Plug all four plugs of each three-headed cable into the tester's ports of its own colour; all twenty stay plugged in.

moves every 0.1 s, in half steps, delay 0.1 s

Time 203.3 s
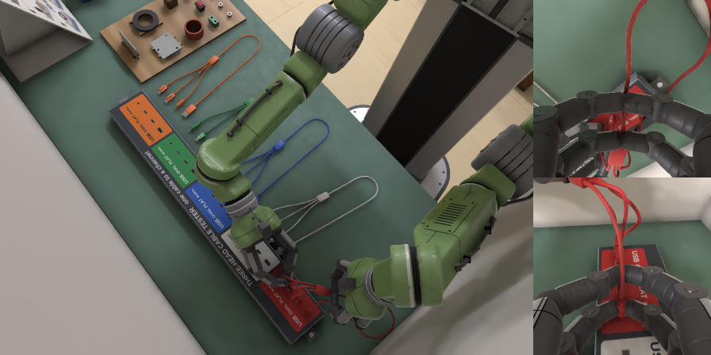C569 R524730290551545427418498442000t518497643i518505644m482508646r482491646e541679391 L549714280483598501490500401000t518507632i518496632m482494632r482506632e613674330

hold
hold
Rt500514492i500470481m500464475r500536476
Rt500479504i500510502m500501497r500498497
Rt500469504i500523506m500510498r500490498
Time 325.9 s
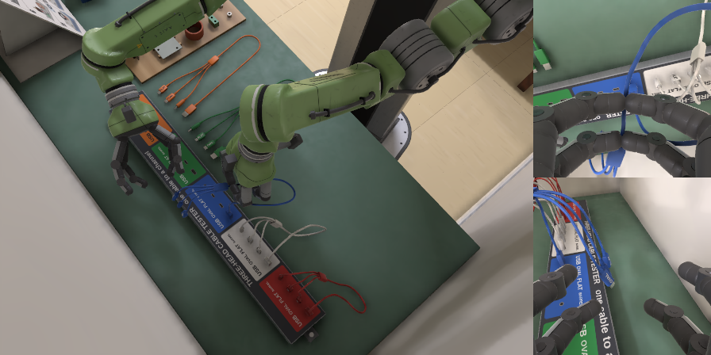C569 R461720336537543417409498459086t519455647i518557647m482527647r482473646e500675432 L502709329486599494540500408000t518509631i518495632m482493632r482507632e575666373

R540502497487524521500t500512500i500488500
R538496496486524522500t500512500i500488500
R535500496488526523500t500512500i500488500
R535502493489526522500t500505500i500488500
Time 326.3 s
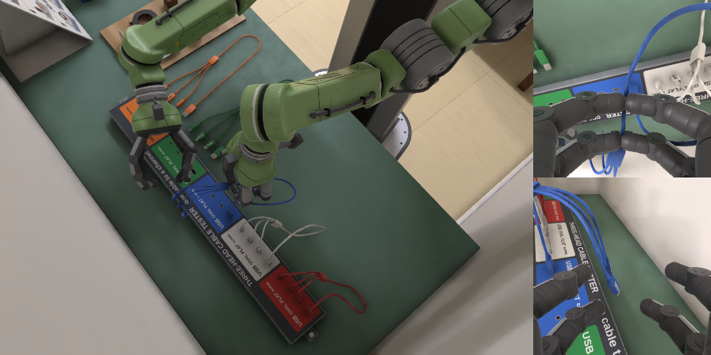C569 R468720335515539409405480476056t519470647i518542647m482524647r482476646e517684442 L503709329486599494540500408000t518509631i518495632m482493632r482507632e575666373

R532504486487524521500t500505500i500488500
R527506480487522521500t500503500i500488500
R518510476491518516500t500501500i500495500m500499500r500501500 L502498501
R509508472493512510500t500512496i500484496m500483494r500517495
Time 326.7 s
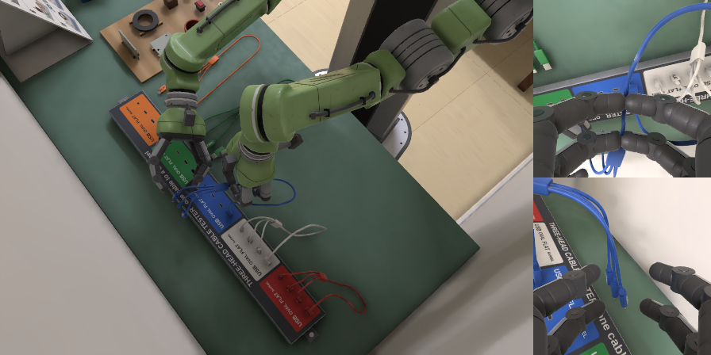C569 R473722331496533406406466492038t519475647i518529647m482524647r482476646e526687447 L503709329486599494540500408000t518509631i518495632m482493632r482507632e575666373

R503506480t500501500i500498500m500500499r500500501
R500502493499502502500t500503499i500495499m500497499r500503499
Rt500495502i500501502m500509503r500492502
Ri500500501
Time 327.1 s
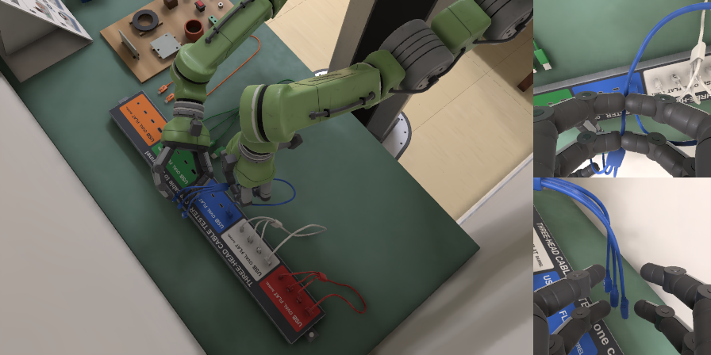C569 R472723328493532405407464495029t519479646i518524646m482520645r482481646e526688446 L502709329486599494540500408000t518509631i518495632m482493632r482507632e575666373

hold
hold
R502498501
R503498502
hold
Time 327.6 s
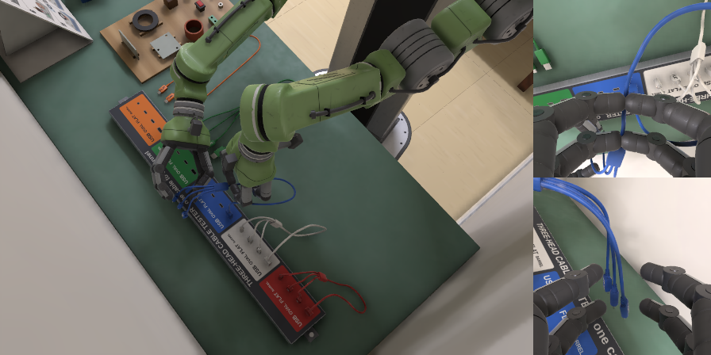C569 R473722329493532405407465495032t519476647i518524647m482524647r482477646e526688446 L502709329486599494540500408000t518509631i518495632m482493632r482507632e575666373

hold
hold
R502498501
Rt500505500i500495500m500494500r500505500
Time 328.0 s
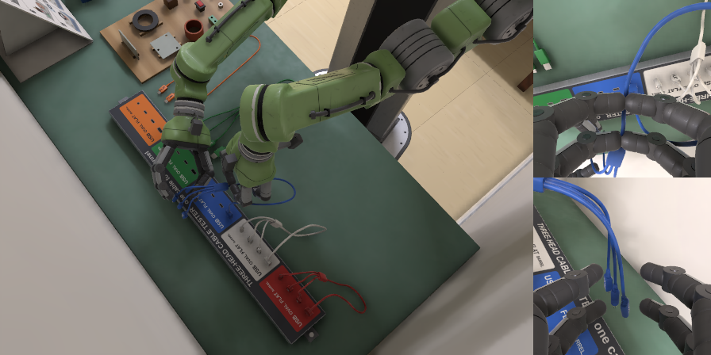C569 R473722329493532405407464495032t519476647i518524647m482524647r482477646e527688446 L502709329486599494540500408000t518509631i518495632m482493632r482507632e575666373

hold
Rt500505500i500495500
Rt500505500i500495500m500494500r500505500
Rt500505500i500495500m500494500r500505500
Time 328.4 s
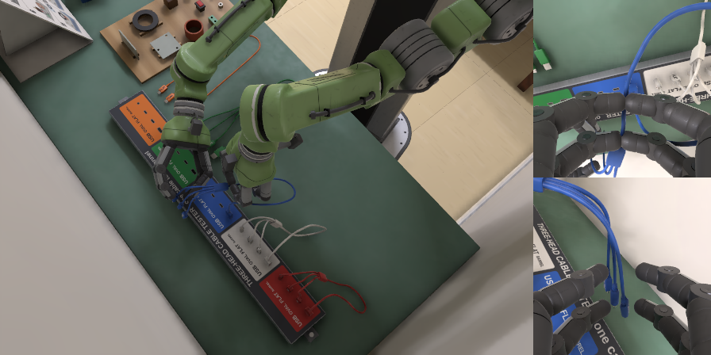C569 R473722329493532405407465495021t519482647i518519647m482518647r482482646e527688446 L502709329486599494540500408000t518509631i518495632m482493632r482507632e575666373

Rt500505500i500495500m500494500
Rt500505500i500494500m500494500r500505500
Rt500505500i500494500m500494500r500505500
Rt500505500i500494500m500494500r500505500
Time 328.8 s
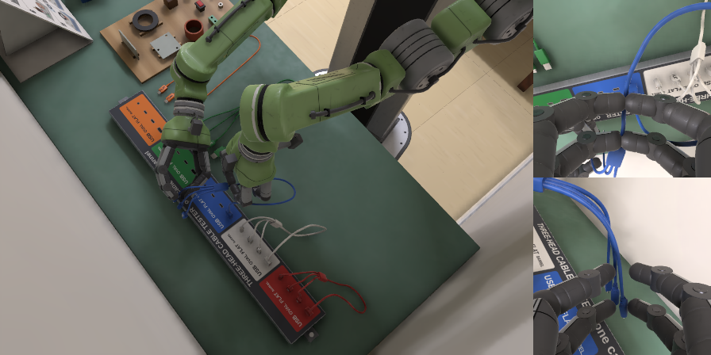C569 R473722329493532405407465495008t519489647i518512647m482511647r482487647e527688446 L502709329486599494540500408000t518509631i518495632m482493632r482507632e575666373

Rt500505500i500494500m500494500r500505500
Rt500505500i500494500m500499499r500500499
Rt500505500i500494500r500500499
Rt500505500i500494500
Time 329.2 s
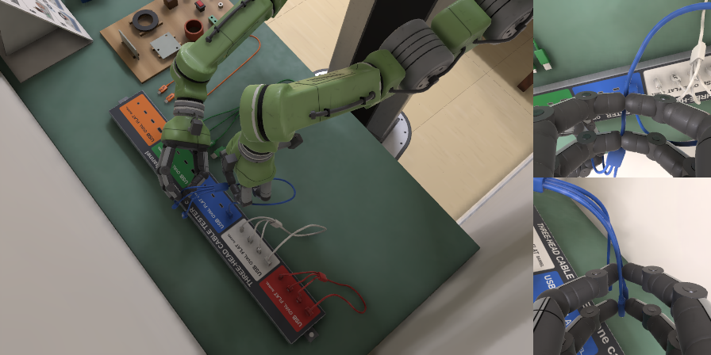C569 R473722329493532405407465495000t519494647i518507648m482509647r482488647e527688446 L502709329486599494540500408000t518509631i518495632m482493632r482507632e575666373

Rt500506499i500493499
Rt500518490i500473484m500473486r500525488
Rt500534474i500453459m500453463r500546466
Rt500543460i500445435m500445442r500554445
